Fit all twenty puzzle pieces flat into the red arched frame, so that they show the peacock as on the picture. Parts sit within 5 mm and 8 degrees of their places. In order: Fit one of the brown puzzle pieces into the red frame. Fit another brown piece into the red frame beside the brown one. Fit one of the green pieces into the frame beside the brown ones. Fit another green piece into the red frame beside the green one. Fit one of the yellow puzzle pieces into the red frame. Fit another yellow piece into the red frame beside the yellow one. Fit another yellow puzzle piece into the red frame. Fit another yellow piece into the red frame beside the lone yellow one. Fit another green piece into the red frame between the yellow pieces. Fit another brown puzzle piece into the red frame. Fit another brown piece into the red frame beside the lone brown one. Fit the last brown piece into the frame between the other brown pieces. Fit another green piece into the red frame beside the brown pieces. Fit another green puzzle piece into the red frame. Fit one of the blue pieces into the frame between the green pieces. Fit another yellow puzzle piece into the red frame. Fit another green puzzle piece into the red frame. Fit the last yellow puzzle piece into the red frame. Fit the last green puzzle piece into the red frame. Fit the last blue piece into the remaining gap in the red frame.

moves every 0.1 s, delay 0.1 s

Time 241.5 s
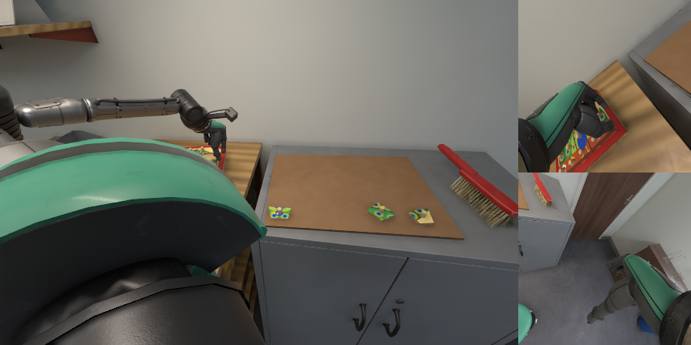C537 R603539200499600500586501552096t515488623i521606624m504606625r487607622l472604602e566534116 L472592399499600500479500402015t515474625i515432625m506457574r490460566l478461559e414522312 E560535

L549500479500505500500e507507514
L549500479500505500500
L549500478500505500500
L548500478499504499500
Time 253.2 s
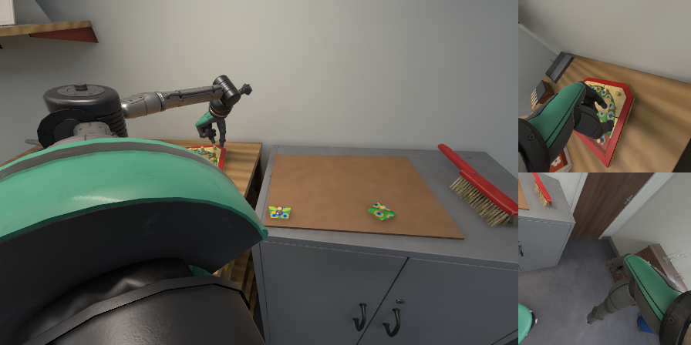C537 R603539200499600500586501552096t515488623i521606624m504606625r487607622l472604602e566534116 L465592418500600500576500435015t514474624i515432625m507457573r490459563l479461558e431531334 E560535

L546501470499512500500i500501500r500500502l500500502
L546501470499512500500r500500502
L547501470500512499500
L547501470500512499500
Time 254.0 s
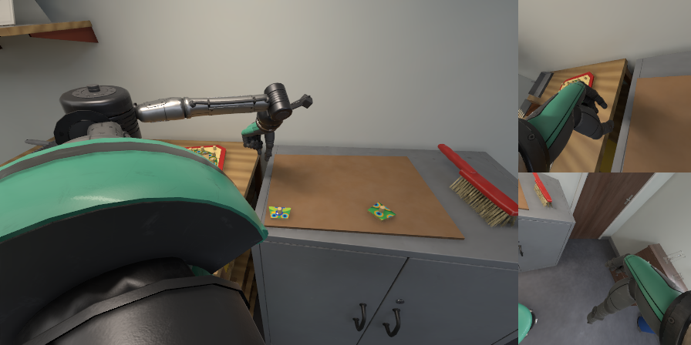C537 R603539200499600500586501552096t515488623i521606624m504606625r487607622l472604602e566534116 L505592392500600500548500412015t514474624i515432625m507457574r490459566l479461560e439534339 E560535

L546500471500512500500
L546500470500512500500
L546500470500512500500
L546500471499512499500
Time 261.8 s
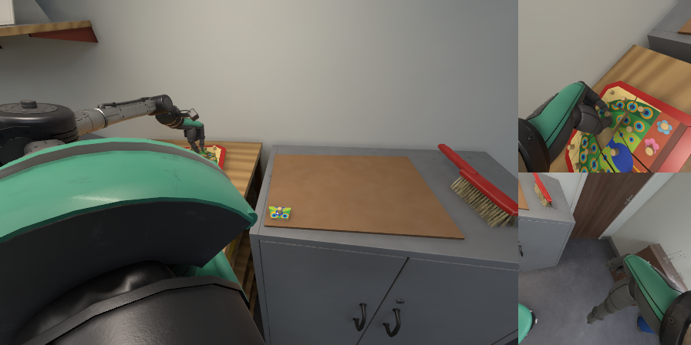C537 R603539200499600500586501552096t515488623i521606624m504606625r487607622l472604602e566534116 L442600425500600499462499408001t515466624i516444626m507456566r490459559l478460554e419533322 E560535

L501504502502500499500
L501505501
L500505500
L501505500t502492498i501507498l500499499
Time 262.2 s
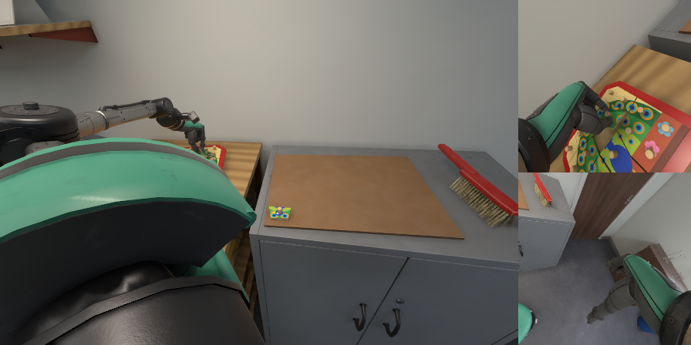C537 R603539200499600500586501552096t515488623i521606624m504606625r487607622l472604602e566534115 L442602426501600501462501408001t515466624i516444626m507456566r490459559l478460554e419534322 E560535

L500506500
L500506500
L500505501
L501504501500499500500
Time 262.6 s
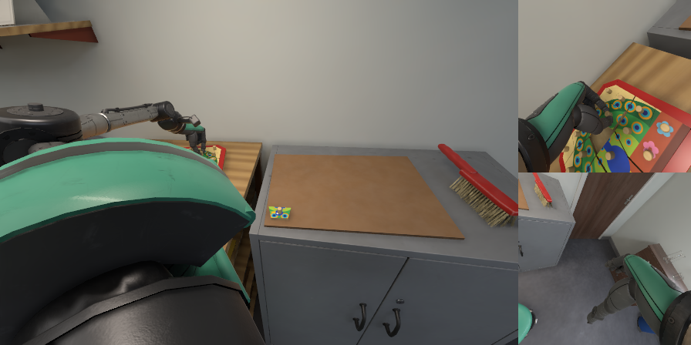C537 R603539200499600500586501552096t515488623i521606624m504606625r487607622l472604602e566534116 L442604426501600501462501408001t516466624i516443626m507456566r490459559l478459553e420535323 E560535

L501503501
L501502500
L501502500
hold
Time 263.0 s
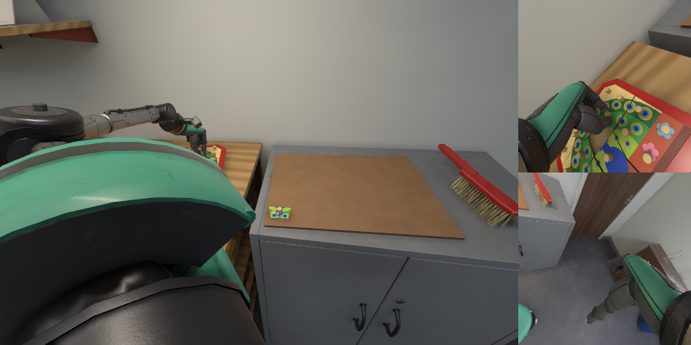C537 R603539200499600500586501552096t515488623i521606624m504606625r487607622l472604602e566534116 L442605426501600501463501407001t515466624i516444626m507456566r490459559l478459553e420535323 E560535

L500502500
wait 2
L500501500t501496499i501504499
L500500500t500501500i500501500
Li500499500
L501499500t500501500i500498500
L500496500t500502500i499497500
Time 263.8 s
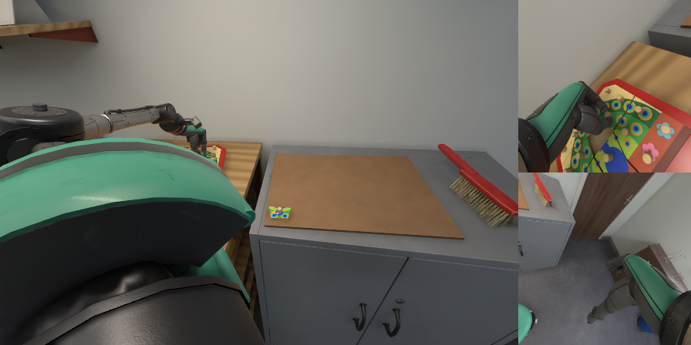C537 R603539200499600500586501552096t515488623i521606624m504606625r487607622l472604602e566534116 L442605426501600501463501407003t515468625i516443626m507456566r490459559l478459553e420535323 E560535

L500490500t500503500i499497500
L501477498500501500500t500508500i499491500m500500502r500500502l500500502
L504466495500504500500t500506500i499491500r500500503l500500503
L515472483499512501500t500503500m500500502r500500504l501502505
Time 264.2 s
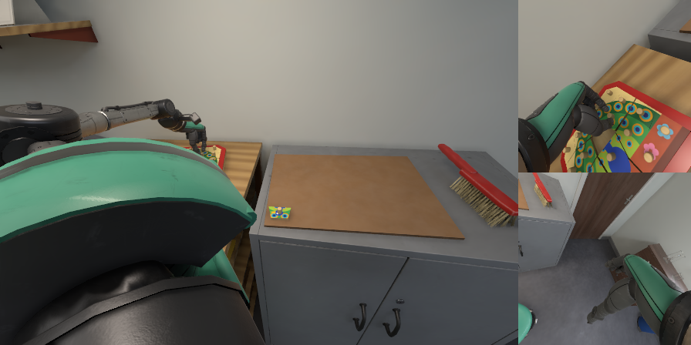C537 R603539200499600500586501552096t515488623i521606624m504606625r487607622l472604602e566533115 L443598425501600501461501408012t515473625i515437626m507456567r490459560l478459554e418533321 E560535

L526484471499521501500i500497499m500500502l501502503
L533493464499527500500r500500502l501501503
L535498462499529500500m499500502r500500502
L535501461499529500500m499500502
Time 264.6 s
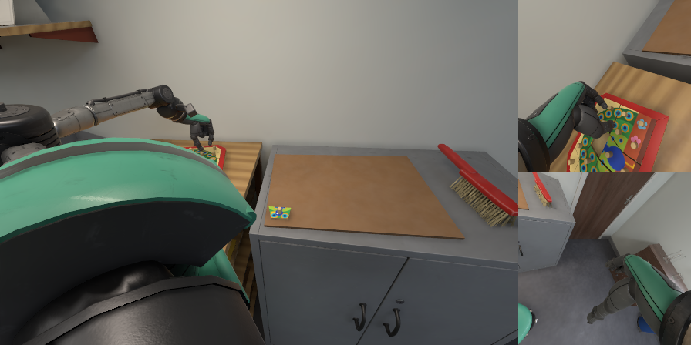C537 R603539200499600500586501552096t515488623i521606624m504606625r487607622l472604602e566534116 L454592413499600500434500425016t515475625i515432625m507456569r490459564l479461559e414533315 E560535

L535501461499529499500m500500502r500501501
L536501461499530499500m500500502r500501501e497511496
L536501461499530499500m500500502
L536500461499529499500i500501500m500500502
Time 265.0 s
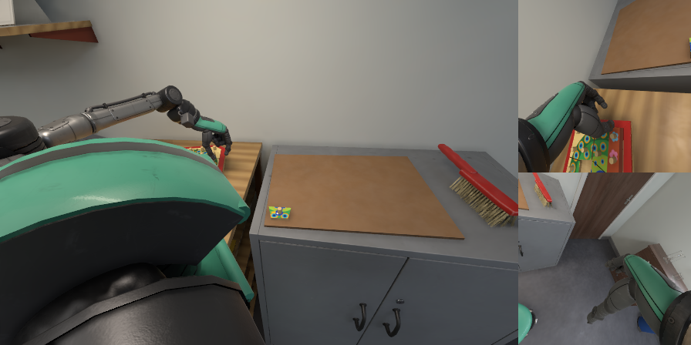C537 R603539200499600500586501552096t515488623i521606624m504606625r487607622l472604602e566534116 L470592396499600501408500460016t515475625i515431625m506457572r490460565l479461559e412536313 E560535

L536500460499529500500m500500502
L536501460499529500500
L536501461499529499500
L536500461499529499500
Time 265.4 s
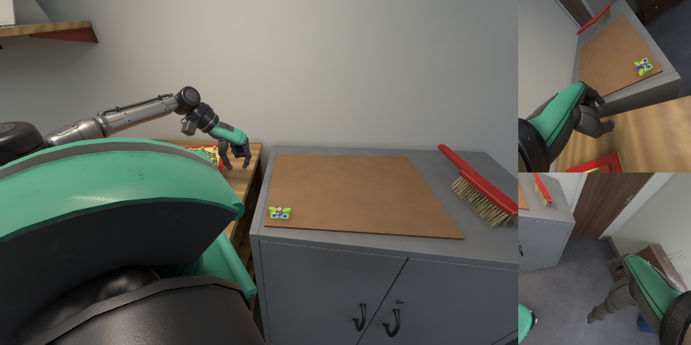C537 R603539200499600500586501552096t515488623i521606624m504606625r487607622l472604602e566534116 L485592379499600501400499502015t515475625i515432625m506457574r490460565l479461559e413537315 E560535

L536500461499530500500
L536500461499530500500
L535501462499528500500
L532506465499526500500e517504520
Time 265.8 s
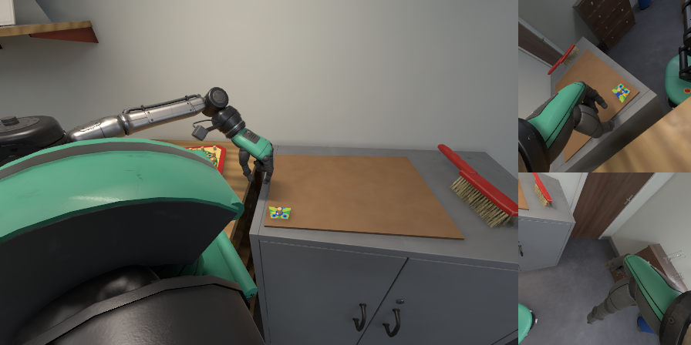C537 R603539200499600500586501552096t515488623i521606624m504606625r487607622l472604602e566534116 L500592362499600501411499545015t515475625i515432625m506457574r490460565l479461559e419537322 E560535

L527511470499522499500
L516515482500513499500
L505516494
L500513499
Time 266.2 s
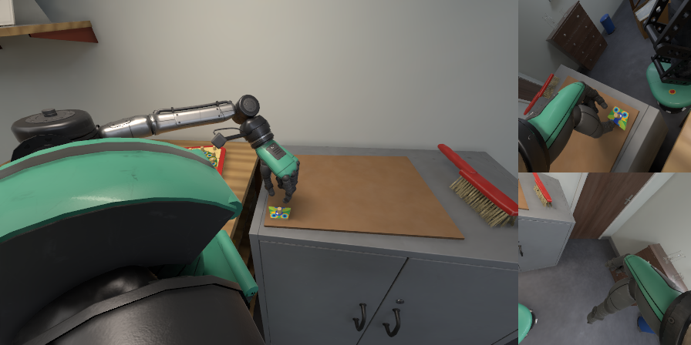C537 R602539200499600500586501552096t515488623i521606624m504606625r487607622l472604602e566534115 L509597352500600501425499567015t515475625i515432625m506457574r490460566l479461559e423538327 E560535

L500508500
L500505500
hold
L500501500
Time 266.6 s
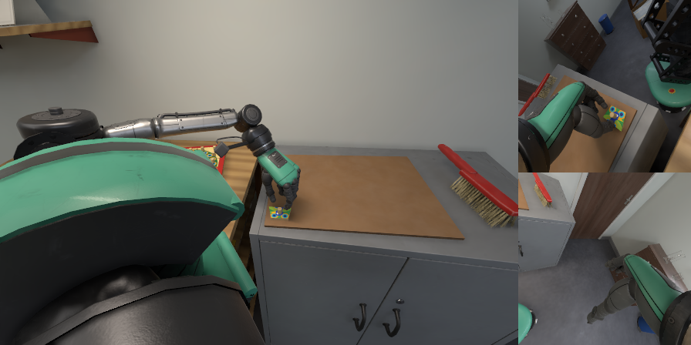C537 R603539200499600500586501552096t515488623i521606624m504606625r487607622l472604602e566534116 L510601352500600501425500566015t515475625i515432625m506457574r490460566l479461559e424538327 E560535

hold
hold
hold
hold
L501507500t500494500i500504500
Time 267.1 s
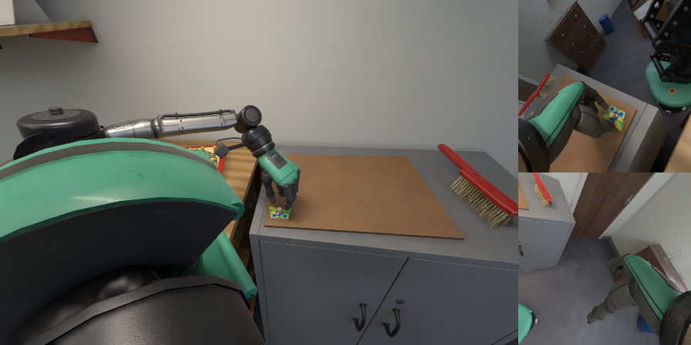C537 R603539200499600500586501552096t515488623i521606624m504606625r487607622l472604602e566534116 L510601352500600501425500566015t515475625i515432625m506457574r490460566l479461559e424538327 E560535

L501514499
L500514499t500494500i500504500
L500510500t500494500i500504500
L500505500t500495500i500504500
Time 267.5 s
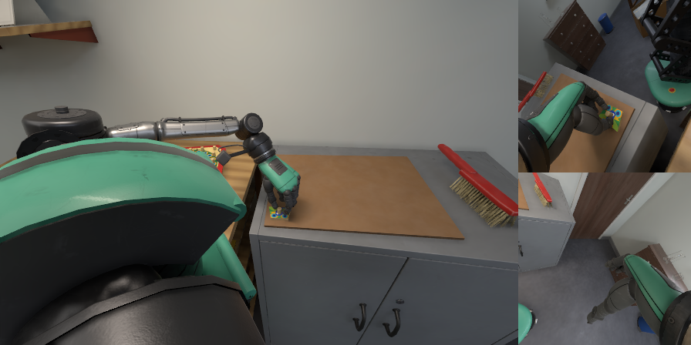C537 R603539200499600500586501552096t515488623i521606624m504606625r487607622l472604602e566534115 L510606351500600500425500566006t515467625i515437625m506457574r490460566l479461559e425538328 E560535

L500502500t500495500i500505500
Lt500493499i500505500
Lt500492499i500505500
Lt500492499i500501500
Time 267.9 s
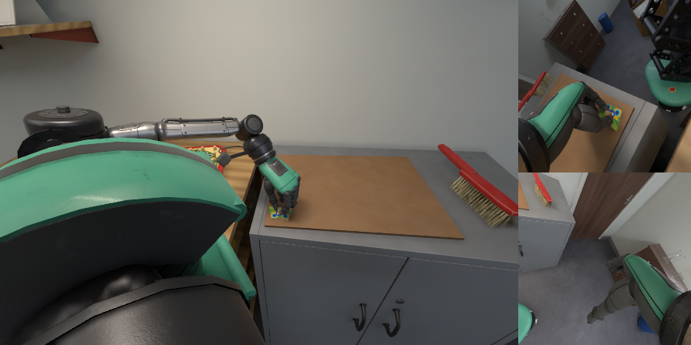C537 R603539200499600500586501552096t515488623i521606624m504606625r487607622l472604602e566534116 L510606352500600501425499566001t515465625i516441626m506457574r490460566l479461559e425538329 E560535

Lt501493498i501504499
Lt501492497i501506498m500500497r500500497l500500498
Li501507498
L500501500i501506498m500500497r500500497l500500497
L500494500m500500497r500500497
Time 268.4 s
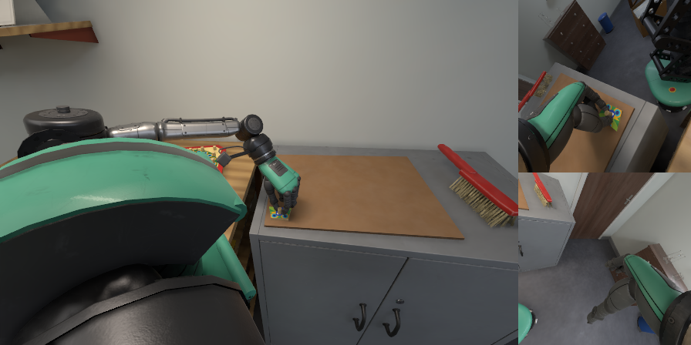C537 R603539200499600500586501552096t515488623i521606624m504606625r487607622l472604602e566534116 L510606352500600501425500566000t515465625i516442626m506457571r490460563l479461557e425538328 E560535

L499484500m500500497l501500498
L498470502500498500500t500494498i500504498m500500497r500499498l500499498
L495463504499494500500
L487474512499484500500e487502486
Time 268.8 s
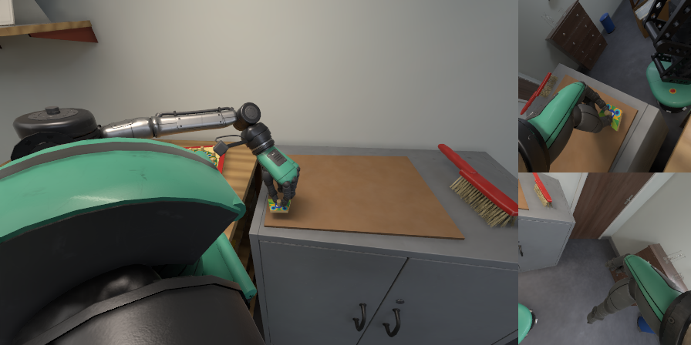C537 R603539200499600500586501552096t515488623i521606624m504606625r487607622l472604602e566534116 L509595352500600500422500563000t515464625i516441625m506456568r491459560l479460555e422537326 E560535

L478489520499475500500i501505499e481504478
L474497523499470500500
L473499523500469500500
L474500523500470500500
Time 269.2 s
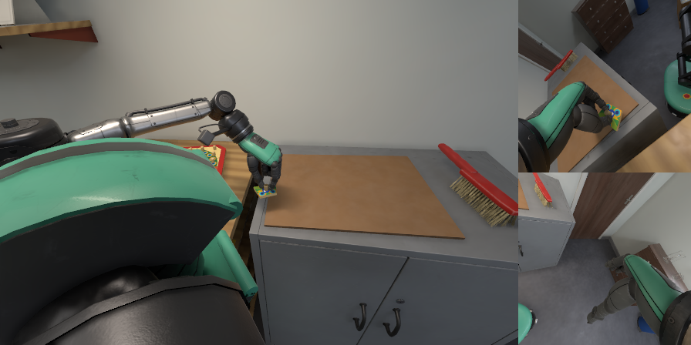C537 R602538200499600500586501552096t515488623i521606624m504606625r487607622l472604602e567533115 L498592362500600499403501526000t515464624i516441626m506456568r490459560l478460554e414538315 E560535

L475500522500470500500
L474500523501469501500
L474499523501469501500
L474499523500470500500e492493483
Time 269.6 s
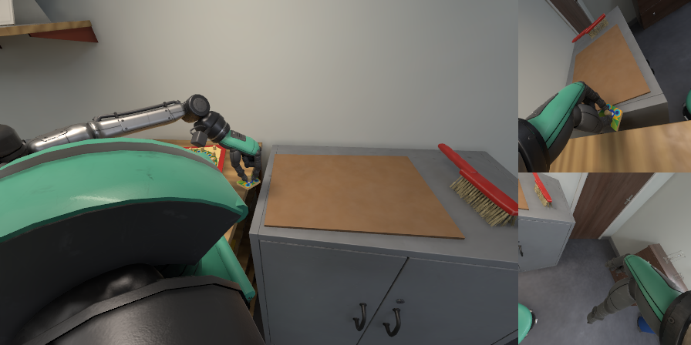C537 R602538200499600500586501552096t515488623i521606624m504606625r487607622l472604602e566533116 L487592372500600499402500479000t515464624i516441626m506456567r490459560l478460554e409534306 E560535

L475500523500470500500e494492486
L474500523501470500500e496488488
L474499523501470501500t501494499i501507498e497484490
L475499523501469501500e500482495
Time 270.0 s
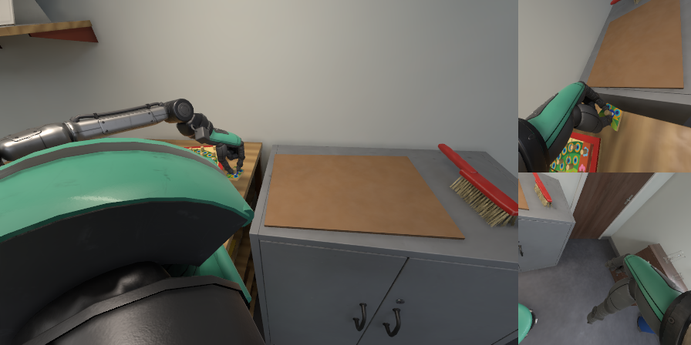C537 R602539200499600500586501552096t515488623i521606624m504606625r487607622l472604602e566534116 L476592382501600499421500438000t515464625i516441626m506456567r490459560l478460554e407530301 E560535

L475500523501469500500
L475500523500470500500t501493498m500499499r499499499l500500499
L474499523500470501500
L475500523501469501500e505489506
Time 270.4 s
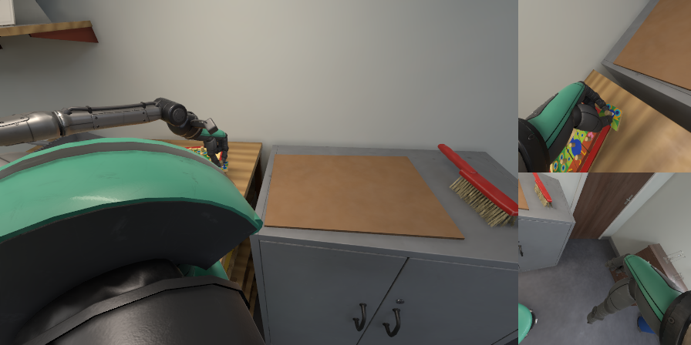C537 R603539200499600500586501552096t515488623i521606624m504606625r487607622l472604602e566534116 L464592392501600499457500410000t515464625i516441626m506456567r490458559l478460554e408522302 E560535

L475500523501469500500
L475500523500469500500
L474500523500469501500
L474500523500470501500
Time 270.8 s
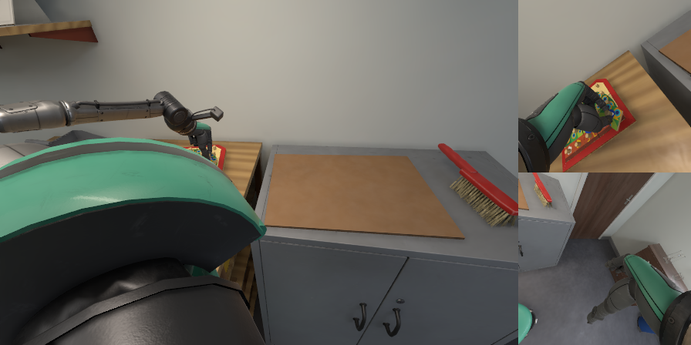C537 R602538200499600500586501552096t515488623i521606624m504606625r487607622l472604602e566533116 L453592402502600500503500400000t515464625i516441626m507455567r490458559l478460554e411520306 E560535

L474500523500470501500
L475500523500469501500
L475500524500469501500e512509523
L475500524500469501500
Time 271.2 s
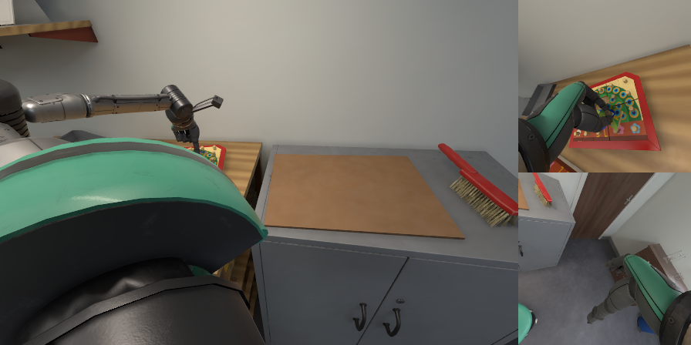C537 R602539200499600500586501552096t515488623i521606624m504606625r487607622l472604602e566534116 L442592412501600500547500412000t515464625i516441626m507455567r490458559l478460554e415522315 E560535

L475501523500469501500
L475504522500469501500
L477507520500472501500
L486512513500482501500
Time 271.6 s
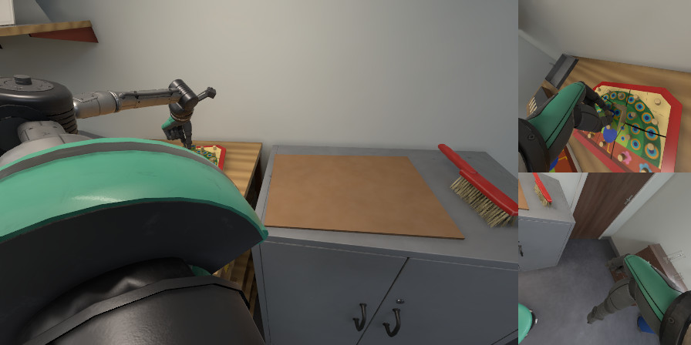C537 R603539200499600500586501552096t515488623i521606624m504606625r487607622l472604602e566534115 L431593422501600501581500441000t515464625i516441626m507455567r490458559l478460554e423527326 E560535

L495515505
L499513500t501494498i500506498
L500509499t501495499i500505499
L501505500m500501501r500501501l501500501
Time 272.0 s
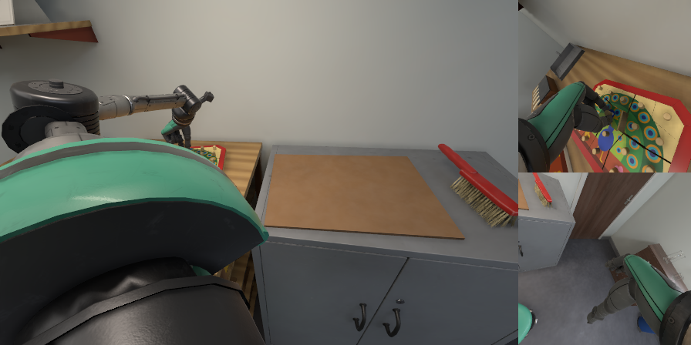C537 R603539200499600500586501552096t515488623i521606624m504606625r487607622l472604602e566534116 L429599423500600501584500446001t515464625i516441626m507455567r490458559l478460554e426528329 E560535

L501503500
Li501506498
L500501500
L500500500500499500500
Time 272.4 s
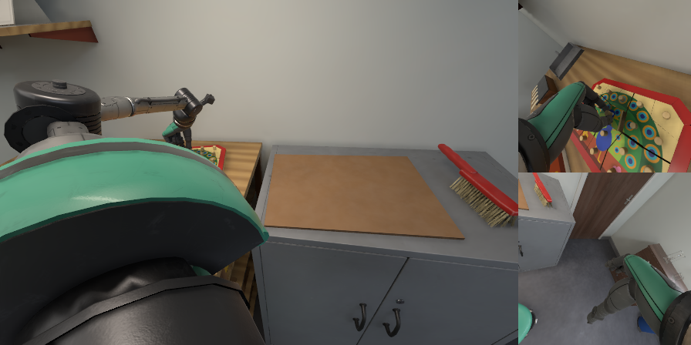C537 R603539200499600500586501552096t515488623i521606624m504606625r487607622l472604602e566534115 L430600423500600501584501446000t515464625i516442626m507456567r490459560l479460554e426529329 E560535

hold
hold
L500503499500501500500
L500506499500502500500
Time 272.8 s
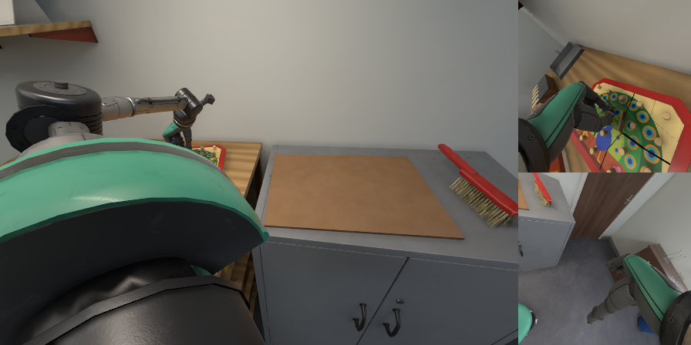C537 R603539200499600500586501552096t515488623i521606624m504606625r487607622l472604602e566534116 L430601423500600501584501446000t515464625i516442626m507456567r490459560l479460554e426529329 E560535

L499507499
L499507500
L500506500
L501505500
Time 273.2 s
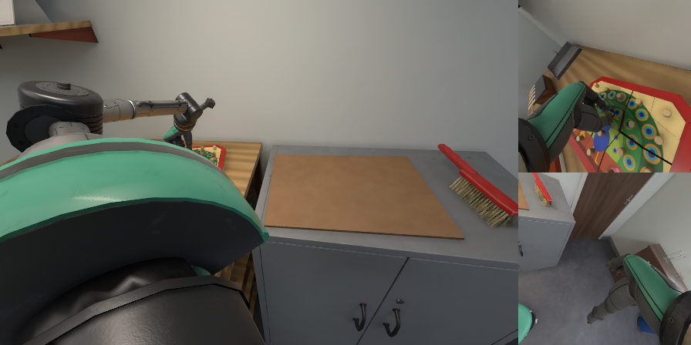C537 R603539200499600500586501552096t515488623i521606624m504606625r487607622l472604602e566534116 L429604423500600501583501445000t515464625i516442626m507456567r490459560l479460554e427529330 E560535

L500504501
L500503501
L500503500
L500502500
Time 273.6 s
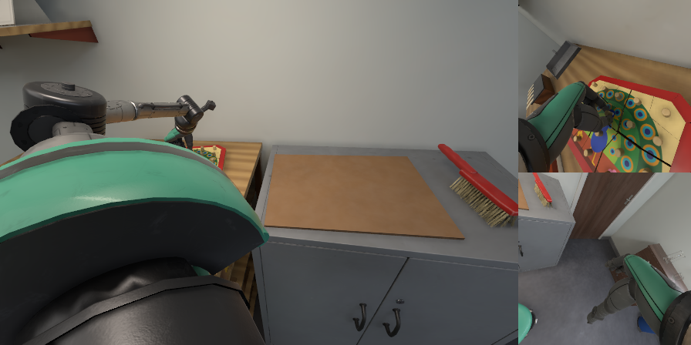C537 R603539200499600500586501552096t515488623i521606624m504606625r487607622l472604602e566534116 L430605423500600501583501445000t515464625i516442626m507456567r490459560l479460554e427529330 E560535

L500502500
hold
hold
Lt501496499i501504499
